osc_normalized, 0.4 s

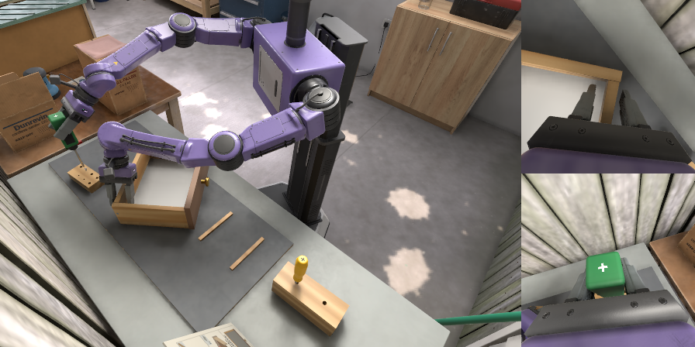R 806 -49 990, 77 27 -57, 33 -94 -1, 46. L 676 160 835, 17 38 -91, 93 -38 1, 44. Base. Camera 503 852 1624, -26 -62 -74, -94 35 4

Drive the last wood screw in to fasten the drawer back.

[-0.002, -0.004, -0.057, -0.017, -0.010, -0.001, 0.24, -0.015, -0.024, 0.053, 0.004, -0.004, 0.000, 0.04, 0.000, 0.000, 0.000]
